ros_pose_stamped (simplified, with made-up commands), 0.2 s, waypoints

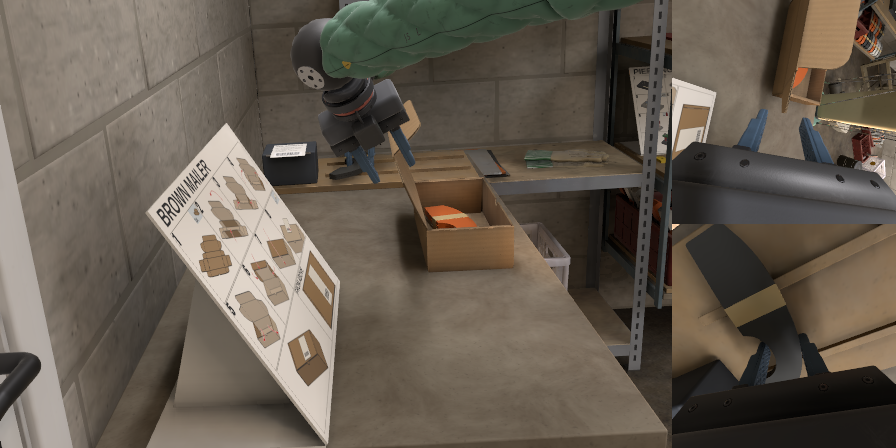R 820 -506 34, 0 0 -100, -98 20 0, 41. L 784 164 197, -38 -43 -82, -91 3 41, 45. Base. Camera 837 1195 463, 3 -95 -32, -100 -1 -6
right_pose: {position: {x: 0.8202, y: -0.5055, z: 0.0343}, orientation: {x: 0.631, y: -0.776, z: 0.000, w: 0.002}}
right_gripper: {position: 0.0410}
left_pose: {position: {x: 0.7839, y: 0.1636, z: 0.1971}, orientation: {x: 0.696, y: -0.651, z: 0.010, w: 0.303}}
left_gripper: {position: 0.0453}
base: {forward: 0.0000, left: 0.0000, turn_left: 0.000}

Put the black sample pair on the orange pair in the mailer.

right_pose: {position: {x: 0.8208, y: -0.5052, z: 0.0411}, orientation: {x: 0.631, y: -0.776, z: 0.000, w: 0.002}}
right_gripper: {position: 0.0310}
left_pose: {position: {x: 0.7842, y: 0.1638, z: 0.1970}, orientation: {x: 0.696, y: -0.651, z: 0.010, w: 0.303}}
